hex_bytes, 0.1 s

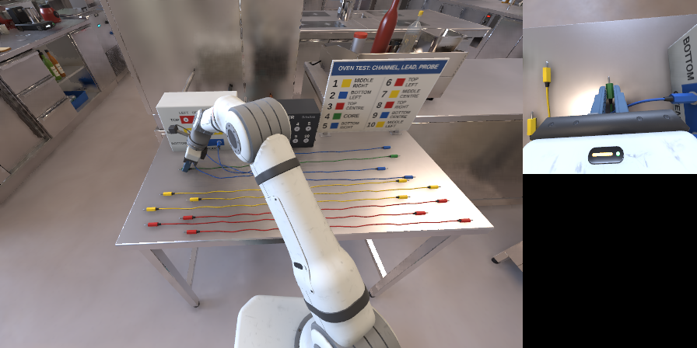R -292 573 597, -50 86 -4, -8 0 100, 12. Base. Head 3 46. Camera 591, 0 72 70, 100 0 0

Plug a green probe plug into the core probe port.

8317FF7627E77FF82FFEE800800800800800
